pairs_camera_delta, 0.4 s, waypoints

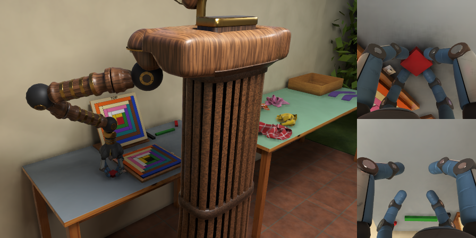R 123 61 2018, -1 93 36, -100 -4 6, 70, tips 0 -45 179, 45 0 179, 0 45 179, -44 0 179. L -363 291 1708, -1 93 36, -57 29 -77, 46, tips 0 33 178, 33 0 179, 0 -33 179, -33 0 178. Base. Camera 1715, 1 -93 -36

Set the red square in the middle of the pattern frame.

R: position x=+0 y=+0 z=+1 grip=+1 thumb thumb_x=+0 thumb_y=+0 thumb_z=+0 index index_x=+0 index_y=+0 index_z=+0 middle middle_x=+0 middle_y=+0 middle_z=+0 ring ring_x=+0 ring_y=+0 ring_z=+0 | L: position x=+0 y=-3 z=-1 rotation rx=+0.0 ry=+0.2 rz=+0.1 grip=-17 thumb thumb_x=+0 thumb_y=-3 thumb_z=-1 index index_x=-6 index_y=+0 index_z=-2 middle middle_x=+0 middle_y=+6 middle_z=-2 ring ring_x=+6 ring_y=+0 ring_z=-2 | base forward=+0 left=+0 turn_left=+0.0
